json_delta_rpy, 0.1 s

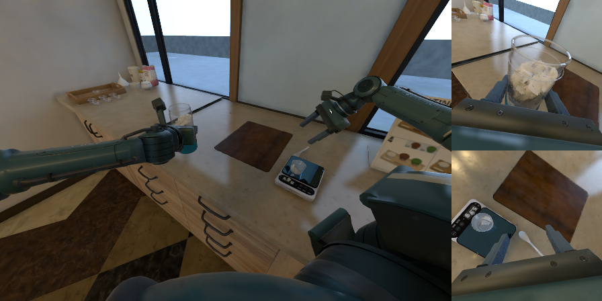R 392 -564 139, 45 31 -84, 87 -37 33, 75. L 566 -134 185, 82 -45 -35, -48 -88 0, 67. Base. Camera 105 -41 445, 69 -38 -62, -48 -88 0

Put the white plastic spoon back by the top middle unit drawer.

{"left": {"grip": 0.52}, "base": {"forward": 0.3, "left": 1.1, "turn_left": -1.8}}
